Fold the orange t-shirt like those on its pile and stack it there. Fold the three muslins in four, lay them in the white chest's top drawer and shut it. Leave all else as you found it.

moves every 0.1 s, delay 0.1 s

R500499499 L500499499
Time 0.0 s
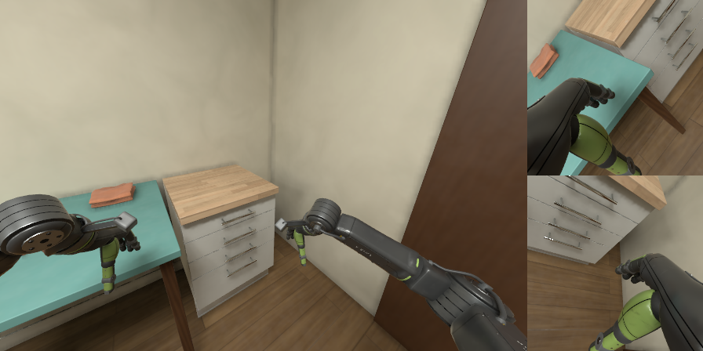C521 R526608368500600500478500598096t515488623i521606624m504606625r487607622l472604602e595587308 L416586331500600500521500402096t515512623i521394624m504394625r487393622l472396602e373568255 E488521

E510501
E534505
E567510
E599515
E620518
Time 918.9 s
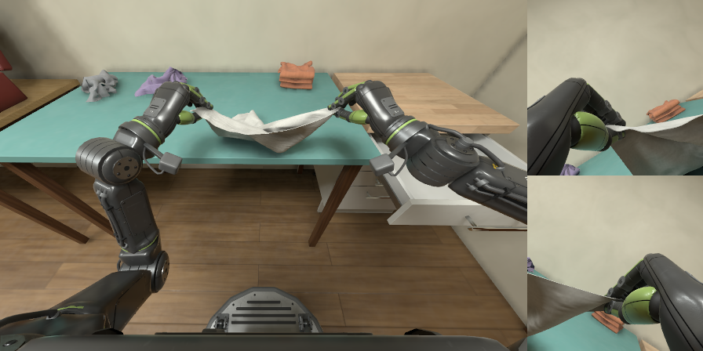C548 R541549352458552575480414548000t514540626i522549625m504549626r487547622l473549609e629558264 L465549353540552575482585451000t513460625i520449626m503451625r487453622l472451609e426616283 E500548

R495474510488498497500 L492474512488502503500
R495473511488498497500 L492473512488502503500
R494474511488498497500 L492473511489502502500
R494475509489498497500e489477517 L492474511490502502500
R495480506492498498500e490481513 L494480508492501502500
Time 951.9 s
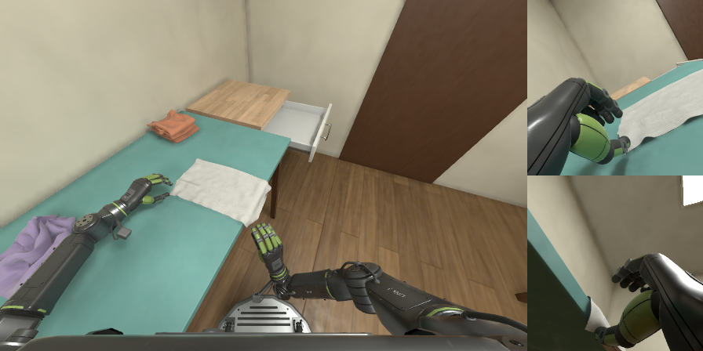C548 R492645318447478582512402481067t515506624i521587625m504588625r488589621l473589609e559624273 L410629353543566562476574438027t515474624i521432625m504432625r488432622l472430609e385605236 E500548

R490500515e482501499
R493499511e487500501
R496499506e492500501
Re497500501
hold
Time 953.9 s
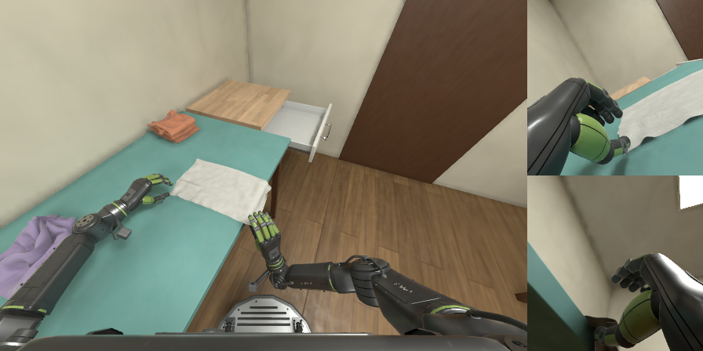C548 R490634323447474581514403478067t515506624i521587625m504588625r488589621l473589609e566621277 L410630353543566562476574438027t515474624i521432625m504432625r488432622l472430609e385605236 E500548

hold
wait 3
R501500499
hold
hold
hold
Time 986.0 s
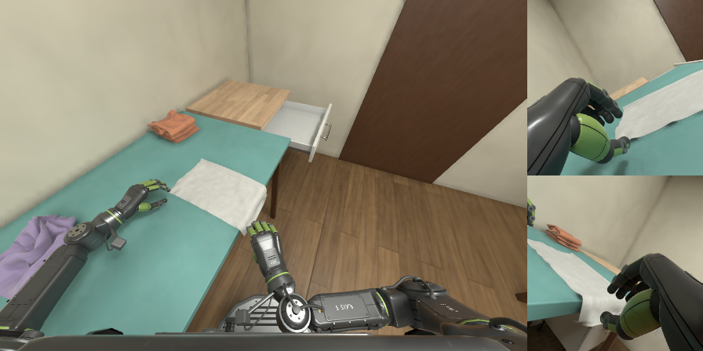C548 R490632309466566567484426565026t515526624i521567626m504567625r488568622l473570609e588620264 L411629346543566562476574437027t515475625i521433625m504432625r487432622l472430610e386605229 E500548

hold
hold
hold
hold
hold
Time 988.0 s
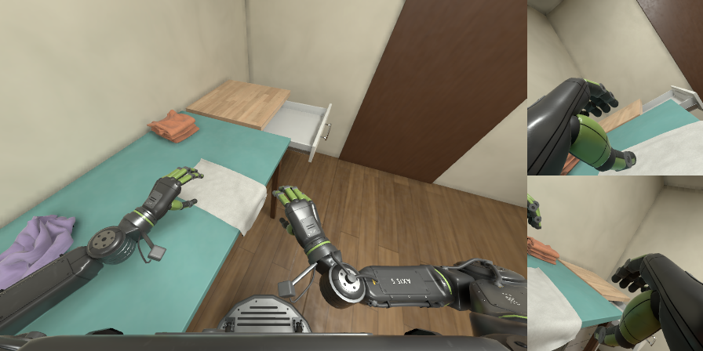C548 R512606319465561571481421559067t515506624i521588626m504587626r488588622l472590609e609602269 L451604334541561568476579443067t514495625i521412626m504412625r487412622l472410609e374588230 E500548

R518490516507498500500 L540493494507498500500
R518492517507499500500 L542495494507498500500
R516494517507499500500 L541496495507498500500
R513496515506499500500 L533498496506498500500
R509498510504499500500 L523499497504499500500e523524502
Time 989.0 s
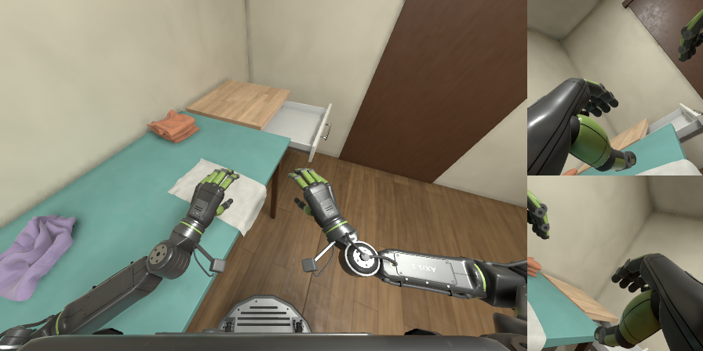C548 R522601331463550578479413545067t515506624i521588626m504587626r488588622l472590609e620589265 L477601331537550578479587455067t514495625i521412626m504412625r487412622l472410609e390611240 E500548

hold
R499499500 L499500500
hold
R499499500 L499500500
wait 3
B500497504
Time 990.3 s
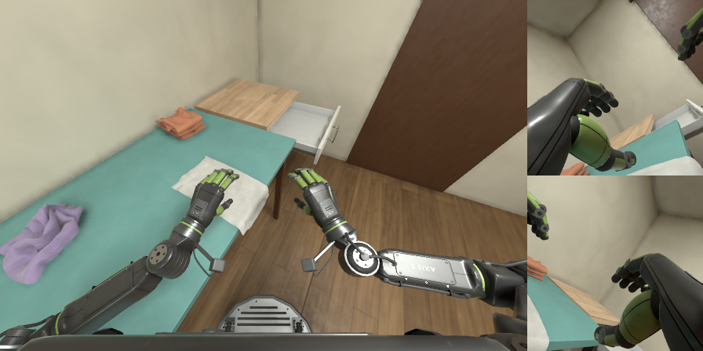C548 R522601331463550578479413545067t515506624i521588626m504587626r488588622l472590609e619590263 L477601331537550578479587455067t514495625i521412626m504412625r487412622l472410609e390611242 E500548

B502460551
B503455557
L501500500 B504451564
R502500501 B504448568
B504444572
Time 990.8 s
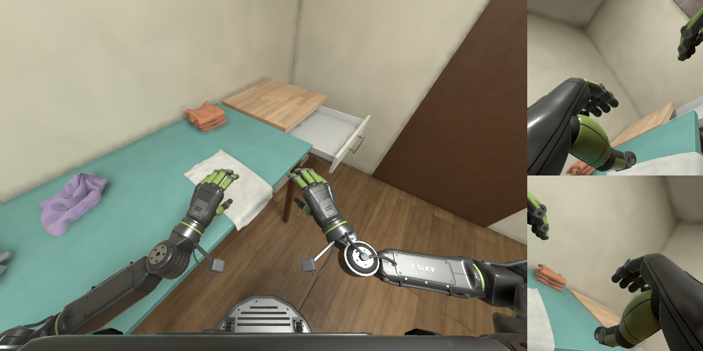C548 R522601331463550578479413545067t515506624i521588626m504587626r488588622l472590609e618590262 L476601331537550578479587455067t514495625i521412626m504412625r487412622l472410609e388611243 E500548

B505441575
B505440578
B505438580
B505438581
B506438581
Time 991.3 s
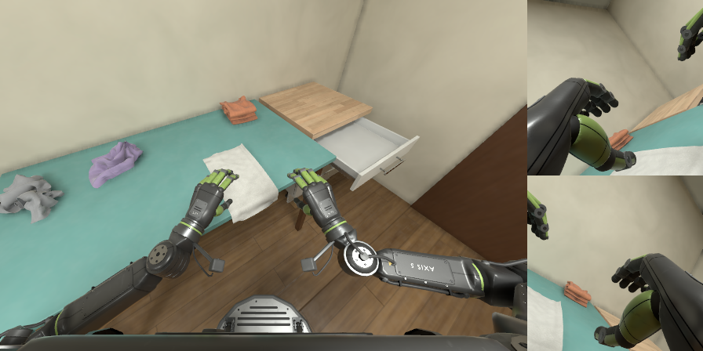C548 R522601331463550578479413545067t515506624i521588626m504587626r488588622l472590609e617590262 L476601331537550578479587455067t514495625i521412626m504412625r487412622l472410609e387611244 E500548

B506438580
B505440577
B505442575
B505445571
B504449567
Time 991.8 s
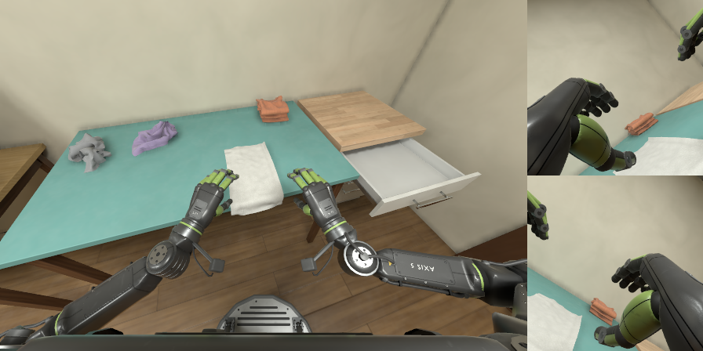C548 R522601331463550578479413545067t515506624i521588626m504587626r488588622l472590609e619590266 L476601331537550578479587455067t514495625i521412626m504412625r487412622l472410609e390611240 E500548

B503453561
B502457555
B502462549
B502468542
B501474533
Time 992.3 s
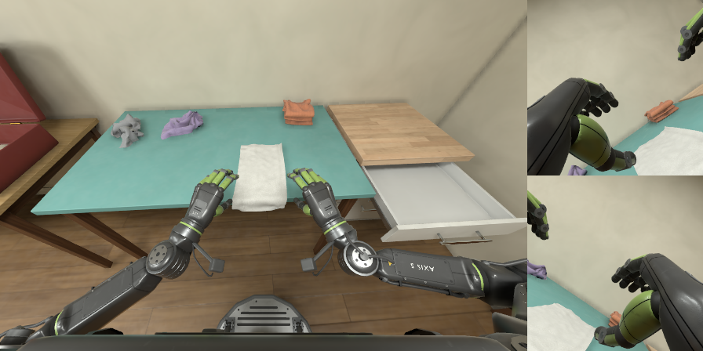C548 R521601331463550578479413545067t515506624i521588626m504587626r488588622l472590609e617590264 L476601331537550578479587455067t514495625i521412626m504412625r487412622l472410609e388611242 E500548

B501480526
B501486518
B500493509
hold
hold
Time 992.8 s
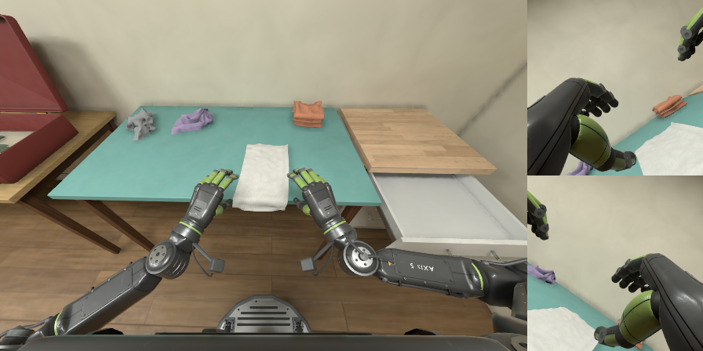C548 R521601331463550578479413545067t515506624i521588626m504587626r488588622l472590609e618590265 L476601331536550578479586455067t514495625i521412626m504412625r487412622l472410609e389611239 E500548

hold
hold
hold
R501501500 L501501500
R500506500e500507500 L500507500e500507500
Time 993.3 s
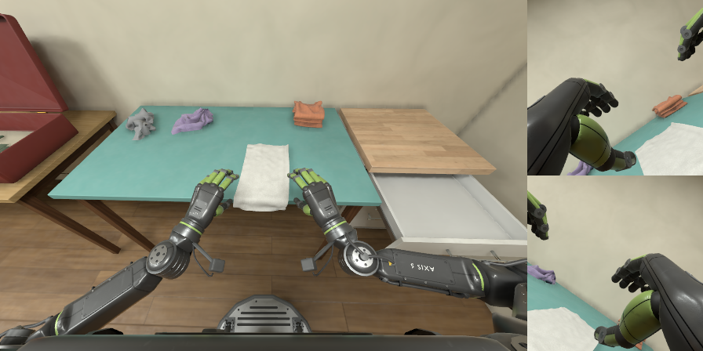C548 R522601331463550578479413545067t515506624i521588626m504587626r488588622l472590609e619590265 L476601331537550578479587455067t514495625i521412626m504412625r487412622l472410609e390611240 E500548

R499514500e500516500 L499514499e499515500
R499521499e500522500 L499520499e500521499
R500525499e499523499 L500524500e502523497
R500524500e499522499 L500524500e502522497
R500520500e500520500 L500521500e500520499
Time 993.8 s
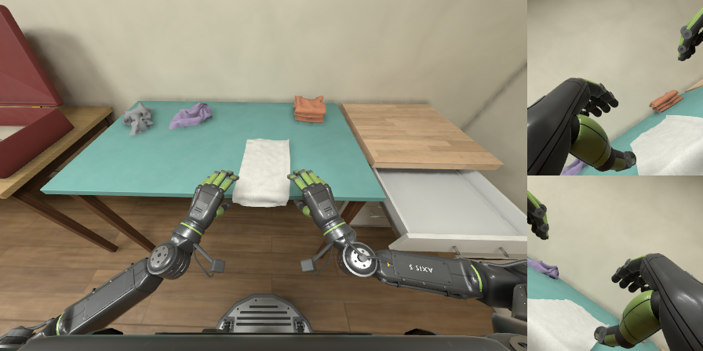C548 R522603331463550578479413545067t515506624i521588626m504587626r488588622l472590609e619589265 L476603331537550578479587455067t514495625i521412626m504412625r487412622l472410609e391610239 E500548

R500518500e500519500 L500519500e499519501
R500519500e500520500 L500519500e500520500
R500519500e500520500 L500519500e500520500
R500519500e500520500 L500519500e499520500
R500519500e500520501 L499519500e499519501
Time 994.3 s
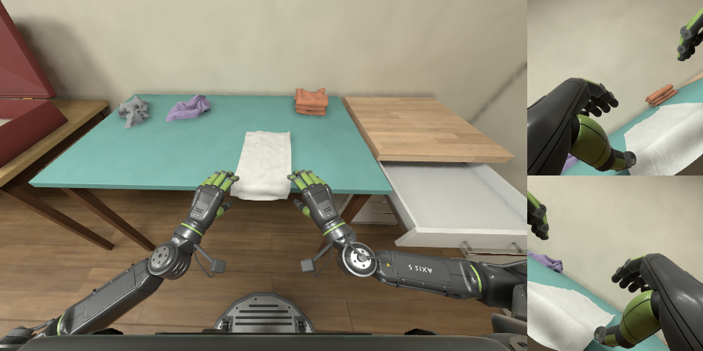C548 R522603331463550578479413545067t515506624i521588626m504587626r488588622l472590609e619589265 L476603331537550578479587455067t514495625i521412626m504412625r487412622l472410609e391611239 E500548

R500515500e501519501 L499515500e498518503
R500509500e501513501 L500509500e498514505
hold
hold
hold
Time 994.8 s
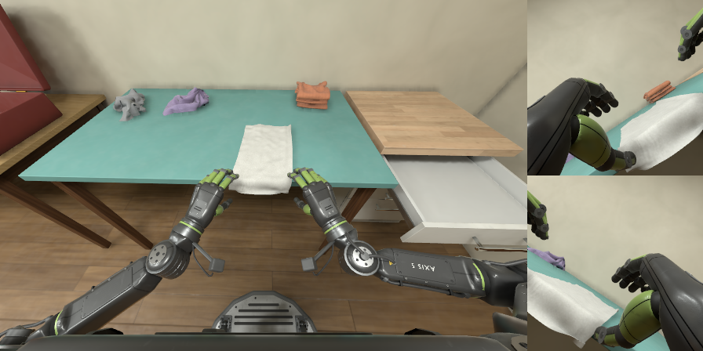C548 R522600331463550578479413545067t515506624i521588626m504587626r488588622l472590609e619590265 L476601331537550578479587455067t514495625i521412626m504412625r487412622l472410609e390611240 E500548

hold
R499500500
R500501500501500501500 L500500500502500499500
R500505500504500502500 L500503500505500497500
R500508500507501503500 L502506500508501496500e527521471
R499510499509501504500 L502510500508501496500e540526462
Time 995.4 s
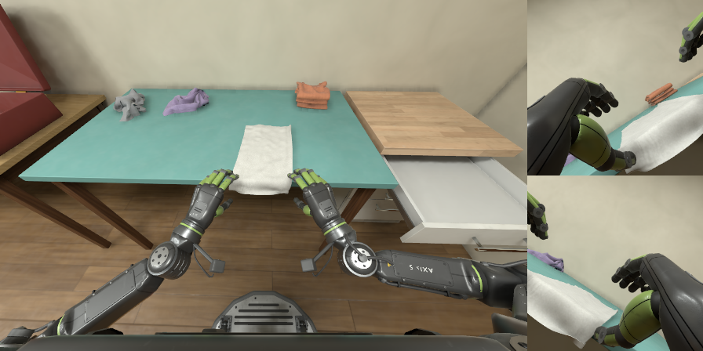C548 R522602331462547580480412543067t515506624i521588626m504587626r488588622l472590609e619591265 L476601331538546580481589458067t514495625i521412626m504412625r487412622l472410609e393613237 E500548

R499510499509500504500 L501515501506499497500e517510485
R499511499510500504500 L501514501508499497500e487492514
R497514500511500505500 L501511501513500495500e484491522
R497516500513501506500 L503513500514501493500
R497516500514501506500 L505514500514502493500
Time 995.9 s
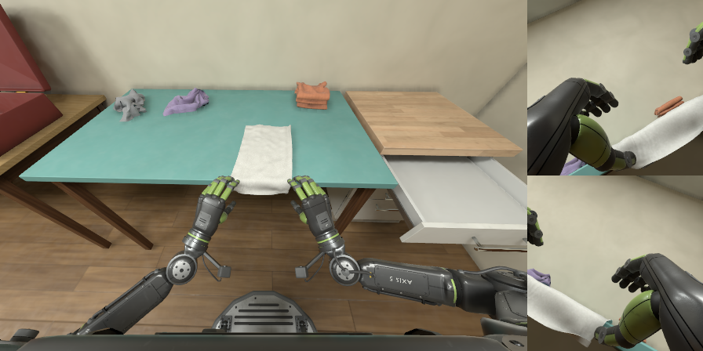C548 R521607331460528587488404525067t515506624i521588626m504587626r488588622l472590609e615598263 L477608332540529587488596474067t514495625i521412626m504412625r487412622l472410609e397617233 E500548

R497516500514500506500 L506515501514501493500
R496516501514500507500 L506516503514500493500
R495516504514500507500 L507516506515500493500
R493517511515500507500 L508517512515501493500
R493516517514500506500 L508515517513501494500
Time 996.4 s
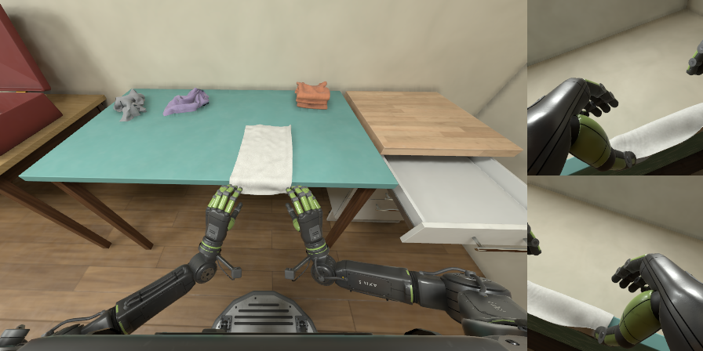C548 R519615332459498591501400498067t515506624i521588626m504587626r488588622l472590609e604609266 L480615333543498590501600502067t514495625i521412626m504412625r487412622l472410609e403621244 E500548

R495509520508500503500 L505509520508500496500
R498503521503500501500 L502504521503500498500
R499501522 L500501521
R500500520 L499500520
R500499516 L499499516
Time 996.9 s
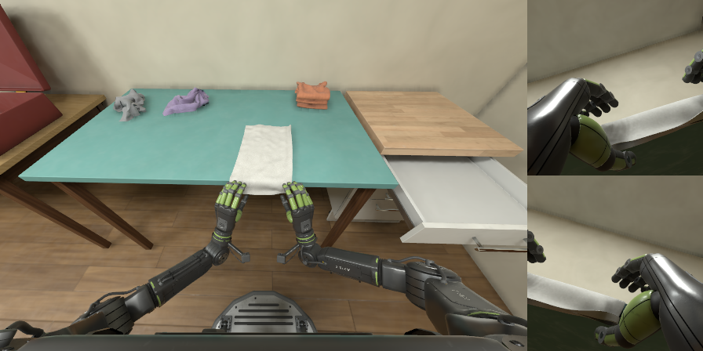C548 R517619342459482589507402484067t515506624i521588626m504587626r488588622l472590609e591614273 L483619343543482589508598516067t514495625i521412626m504412625r487412622l472410609e414624256 E500548

R500499510 L500499510
R500499504 L500500504
L499499501
hold
hold
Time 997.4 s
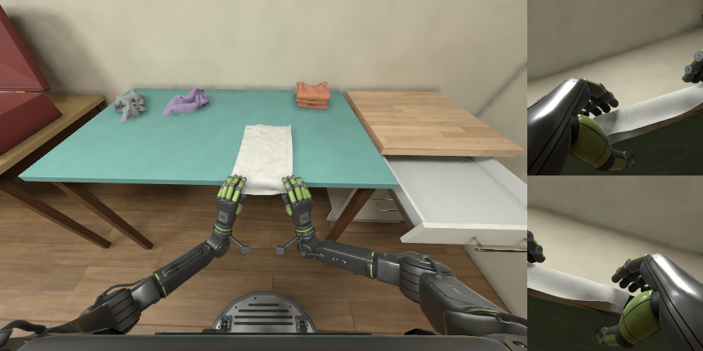C548 R517619347459483590507402484067t515506624i521588626m504587626r488588622l472590609e590614275 L482619348543483589508599515067t514495625i521412626m504412625r487412622l472410609e416624259 E500548

R500497499 L500497499
R500493499 L500493499
R500490500 L500490499501499500500
R500488499 L501488499
R500487498 L501487498
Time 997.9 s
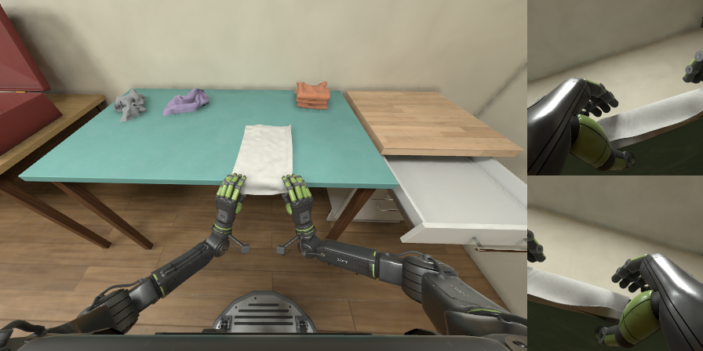C548 R517617347459483590507401484067t515506624i521588626m504587626r488588622l472590609e591613275 L482617348542483589508598516067t514495625i521412626m504412625r487412622l472410609e415624258 E500548

R500487496 L500487495
R500490492 L500491491
R501494488 L500494488
R500494489 L500494490
R500493493 L500493493e493497498
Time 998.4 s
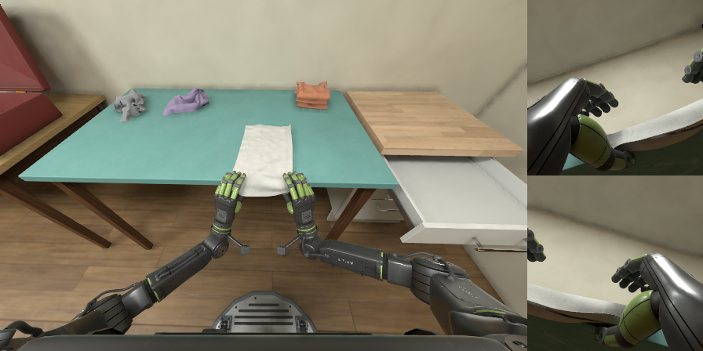C548 R517612344459483590507401485067t515506624i521588626m504587626r488588622l472590609e595611273 L483612345542483589507598516067t514495625i521412626m504412625r487412622l472410609e413624255 E500548

R500493496 L500492496e494497500
R500493498 L500493498
L500496499
R500498500
L500499500
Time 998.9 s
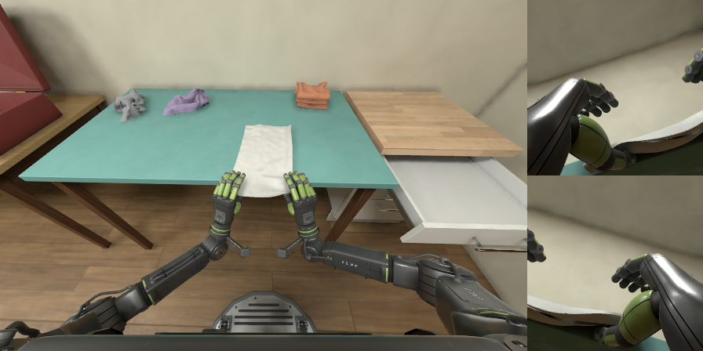C548 R517609342459483590507401485067t515506624i521588626m504587626r488588622l472590609e597610273 L483608343542482589507598516067t514495625i521412626m504412625r487412622l472410609e410623255 E500548

hold
Rt500507500i500496500m500495500r500495500l500495500 Lt501497500i500504500m500505500r500504500l501505501
Ll501506500
R500500499500501500500m500495500l500495500 L500500499t500497500i500504500m500505500r500504500l500506500
Rt500505500i500496500m500495500r500495500l500495500 Lt500497500i500505500m500505500r500505500l500504500
R500500499t500504500i500496500m500495500r500495500l500495500 L500501498t500497500m500505500r500505500l500505500
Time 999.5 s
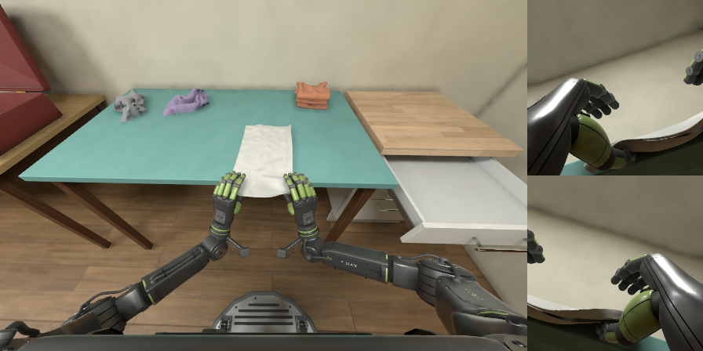C548 R517609342460483590507401484056t515512624i521584626m504582626r488583622l472584609e597611272 L483609343542482589507598516060t515492625i521416626m504417625r487416622l473416609e410623255 E500548

R500500499t500504500i500496500m500495500r500495500l500495500 Lt500497500i500505500m500505500r500505500l500505500
Rt500504500i500495500m500494500r500495500l500495500 Lt500497500i500505500m500505500r500505500l500504500
R500500499i500495500m500494500r500495500l500495500 L499500499t500496500i500505500m500505500r500505500l500505500
R500500499t500504500i500495500m500494500r500495500l500495500 Lt500496500i500505500m500505500r500506500l500505500
R500501498t500504500i500494500m500494500r500494500l500495500 L500500499t500495500i500505500m500505500r500506500l500505500
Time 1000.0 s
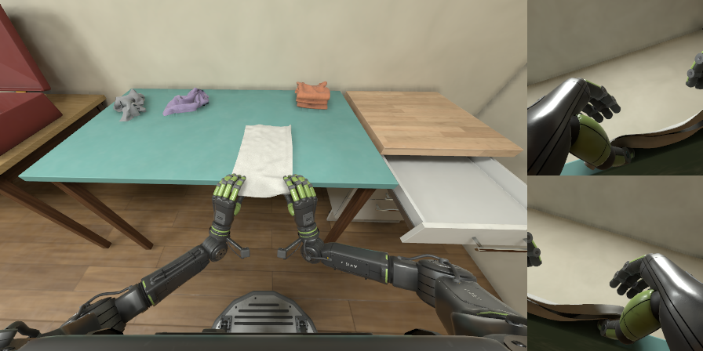C548 R517609341460483590507401484043t515518624i521577626m504574626r488575622l472576609e597611272 L483609342542482589507598516048t515487625i521424626m504425625r487424622l473424609e410623254 E500548

Rt500504500i500494500m500494500r500494500l500495500 L500500499t500495500i500506500m500505500r500506500l500505500
Rt500504500i500494500m500494500r500494500l500495500 L500501499t500495500i500506500m500505500r500506500l500505500
R499500499t500504500i500494500m500494500r500494500l500495500 L500501499t500495500i500506500m500505500r500506500l500505500
Rt500504500i500494500m500494500r500494500l500495500 L500500499t500494500i500506500m500505500r500506500l500505500
R500500499t500504500i500494500m500494500r500494500l500495500 L500500499t500494500i500506500m500505500r500506500l500505500
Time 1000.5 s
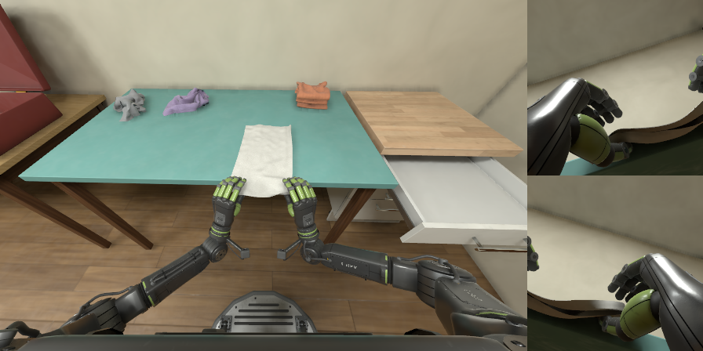C548 R517610341460483590507401484028t515523624i521568626m504565626r488566622l472568609e597611272 L483610342542482589507598516032t515480625i521432626m504433625r487433622l472431609e410623254 E500548

R500500499t500504500i500494500m500494500r500494500l500495500 L500500499t500494500i500506500m500505500r500506500l500505500
R500501499t500505500i500494500m500494500r500494500l500495500 L500500499t500494500i500506500m500505500r500506500l500505500
Rt500505500i500494500m500494500r500494500l500495500 L500500499500501500500t500493500i500506500m500505500r500506499l500505500
R500500499t500505500i500493499m500494499r500494500l500495500 L500500499t500493500i500506500m500505500r500506499l500505500
R500500498t500505500i500493499m500494499r500494500l500495500 L499500499t500493500i500506500m500505500r500506500l500505500
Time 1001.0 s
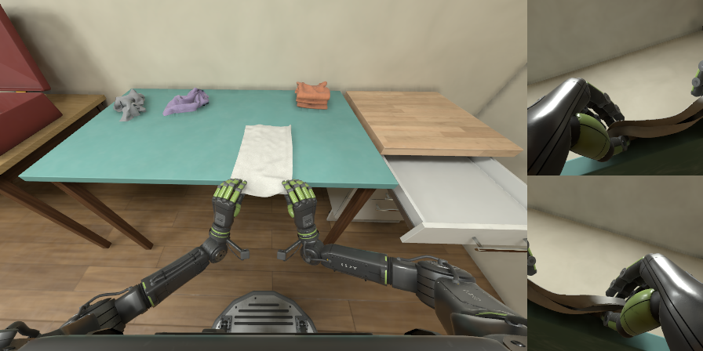C548 R517610341460483590507401484013t515530624i521559626m504556626r488557622l472561609e596611272 L483610341543482589508598516015t515471625i521441626m504440625r487442622l472439609e410623254 E500548

Rt500505500i500494500m500494500r500494499l501495500 Lt500493500i500506500m500505500r500505500l500505500
R500500499t500505500i500496500r500494499l501495500 L500501499t500493499i500507499m500505500r500505500l500505500
Rt500505500i500495500m500495500r500494500l500495500 Lt500493500i500507499m500505500r500506500l500505500
R500500499t500505500i500494499l500495500 L500500499t500494500i500506499m500505500r500505500l500506500
Rt500506500r500498500l500495500 Lt500493500m500505500r500504500l501505500
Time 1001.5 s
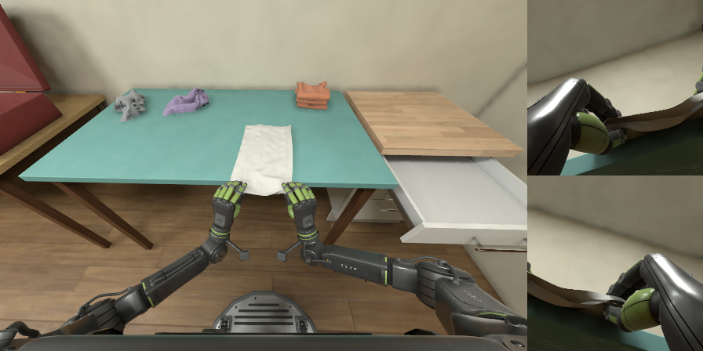C548 R517611340460483590507401484000t515536625i521552626m504548626r488548622l472553609e596611272 L483611341543482589508598516001t515464625i521448626m504447626r487450622l472447609e410623254 E500548

Rt500507499 Lt500497498i500502499m500506499
Lt501487496i499506498m500503498
Rt501514495i499492497m500495497 Lt502480493i499509496m501504497
Rt501520493i498489496m500493497 Lt502474491i499511495m501504497
Rt502522492i498488495m500493496 Li499512495
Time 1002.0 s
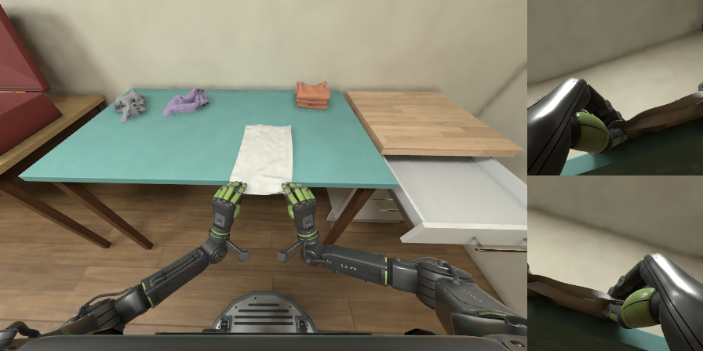C548 R517611340460483590507401484000t515536626i522550626m504549627r488547622l472549609e596611272 L483611341543482589508598516000t514464626i521450626m504450625r487453622l473451609e410623254 E500548

Rm501493496
Rt502521492
hold
Le503502496
Le510507487
L501499499e516511480
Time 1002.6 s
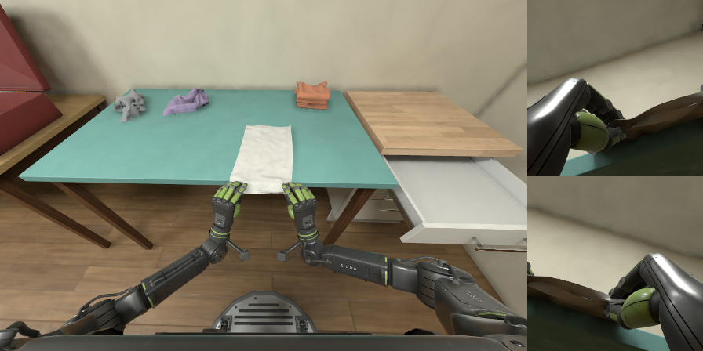C548 R517611340460483590507401484000t515537625i520549625m504548626r488547622l472549609e596611271 L482611341543482589508598516000t514462625i522449626m505450625r487453622l473451609e411623253 E500548

Le519512479
Le521510480
Le523509481
Le524508482
Le525507484
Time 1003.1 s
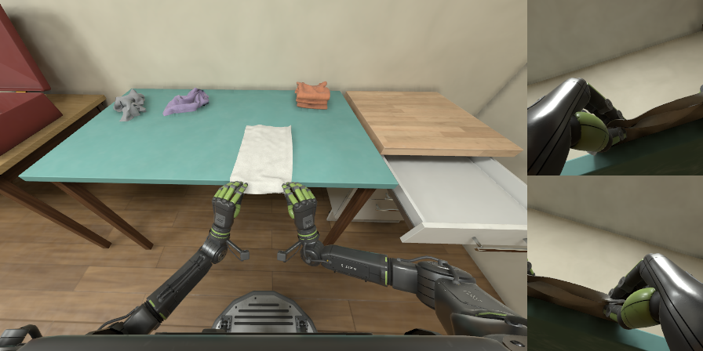C548 R517611340460483590507401484000t515537625i520549625m504548626r488547622l472549609e596611272 L483610341543482589508598516000t514462625i522449626m504450625r487453622l473451609e421629243 E500548

L500500500e526506485
R500497500499500500500 L500498500498500501500e521504486
R500492501496500498500 L500492500495500502500
R501484501492500496500 L499484501492500504500
R501477502489500495500 L499477502488499506500
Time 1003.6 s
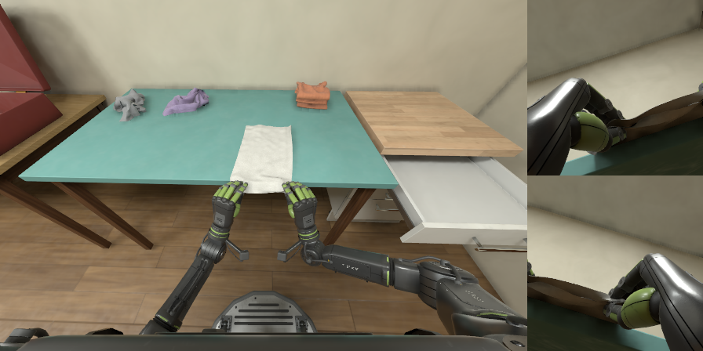C548 R517609340460486590506401487000t515537625i520549625m504548626r488547622l472549609e598611271 L483609341543486589506599512000t514462625i522449626m504450625r487453622l473451609e432631235 E500548

R500471503486500494500 L500471502486499507500
R500468505485500493500 L500468504485500507500
R500466508485500493500e519478503 L499466508485500507500
R500465512484500493500e515476509 L499464512485500507500
R500463514484500493500e512476512 L499463514485500507500
